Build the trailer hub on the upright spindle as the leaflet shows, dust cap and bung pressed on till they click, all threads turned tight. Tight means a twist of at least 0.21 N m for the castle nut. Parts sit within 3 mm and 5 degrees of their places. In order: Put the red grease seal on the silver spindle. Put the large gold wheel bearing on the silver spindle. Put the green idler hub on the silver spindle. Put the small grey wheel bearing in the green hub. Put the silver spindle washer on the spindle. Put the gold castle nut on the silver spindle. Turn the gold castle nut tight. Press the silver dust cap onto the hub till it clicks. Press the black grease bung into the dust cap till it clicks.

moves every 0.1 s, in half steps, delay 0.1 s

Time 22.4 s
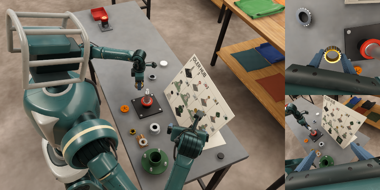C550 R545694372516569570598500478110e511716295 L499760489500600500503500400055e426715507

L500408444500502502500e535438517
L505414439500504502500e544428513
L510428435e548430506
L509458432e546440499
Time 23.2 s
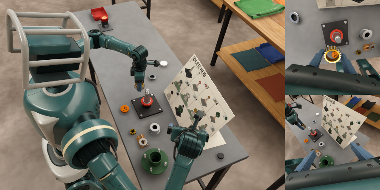C550 R545694372516569570598500478110e511716295 L500736464500600500500500400055e441695508

hold
hold
hold
L508500500
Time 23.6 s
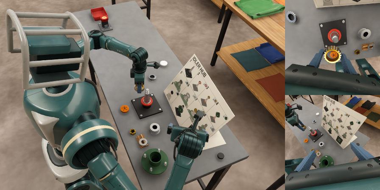C550 R545694372516569570598500478110e511716295 L500736462500600500500500400055e442696508

L519500499
L535502499
L548508500
L541528500
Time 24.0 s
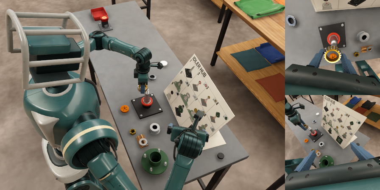C550 R545694372516569570598500478110e511716295 L505737462500600500500500400055e445696506

L525546500
L511560499
L502564499
L500558500
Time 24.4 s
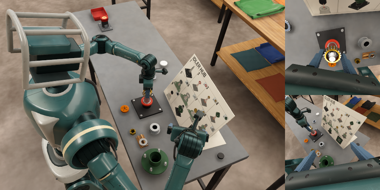C550 R545694372516569570598500478110e511716295 L510748462500600500500500400055e448699503

L500546500
L498536500
L498526500
L500520500
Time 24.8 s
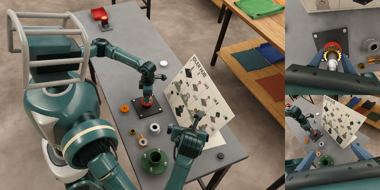C550 R545694372516569570598500478110e511716295 L510758462500600500500500400055e447704502

L500516500
L500508500
hold
hold
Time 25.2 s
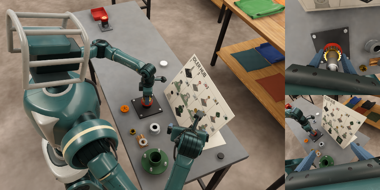C550 R545694372516569570598500478110e511716295 L510761462500600500500500400055e447706501

L500500500500500500513
hold
hold
hold
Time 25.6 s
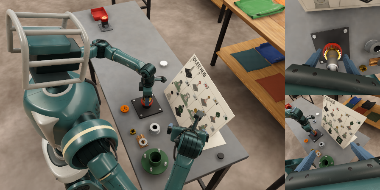C550 R545694372516569570598500478110e511716295 L510761462500600500500500400068e447706501

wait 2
R494512500498496500463 L486490498
R485528500496492499500 L467480500
R475550502494484500500 L444464502
R464570503492476500500e462518480 L428454507
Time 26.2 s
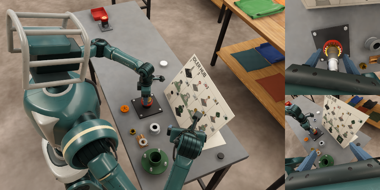C550 R543697373514570570598499481099e509717295 L507759462500600500500500400068e444705503

R458582504490474499500e454518476 L450462533501498490500
R456586501488472499500 L486476563501496480500
R456588503488470499500 L520492585500494475500
R458588502490472499500 L544502596501494473500
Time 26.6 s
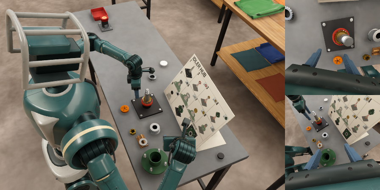C550 R535714373501575566600498500073e500723292 L497751469509600501501501400068e431701511

R456588501490470499500 L555506601502492469500
R456586501488470499500 L553506598502492468500
R460582502488474499500 L553506598504494468500
R465574501490476499500 L554506596504494468500
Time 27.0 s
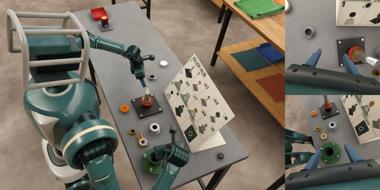C550 R525734374488580558597498523073e492728291 L508751491531595502507500400068e420700514

R473556499492482500500e485510502 L554506596502494468500
R484534500496490501500 L547504590501494471500
R492516500498494500500 L536502571502494478500
L524502543502496486500
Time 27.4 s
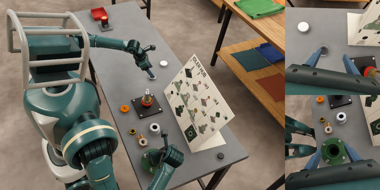C550 R519747374480584551593500536073e488730291 L519752512551586506511500401068e416702515

L514502520500498492500
hold
hold
hold
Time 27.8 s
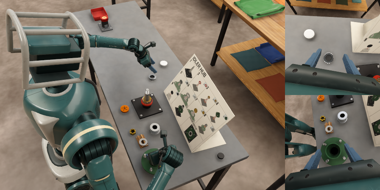C550 R519747374480584551593500537073e488730291 L522753518557582507513499401068e416703514

R499510504
R497522505500502502500
R494536507
R496546507
